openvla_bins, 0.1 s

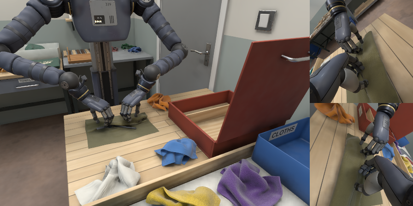R -234 80 852, 0 89 46, 100 1 -2, 29, tips 15 24 125, 21 68 125, 4 69 125, -12 70 121, -28 72 109. L -109 60 882, 0 89 46, 85 -24 46, 30, tips 15 -24 124, 21 -69 126, 4 -69 125, -13 -70 122, -27 -72 109. Base. Camera 1304, 1 -89 -46

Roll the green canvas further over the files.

128 129 128 128 128 128 81 128 128 128 128 129 128 128 128 128 128 128 128 128 128 128 128 128 128 128 128 128 79 128 128 128 128 128 128 128 128 128 128 128 128 128 128 128 128 128 128
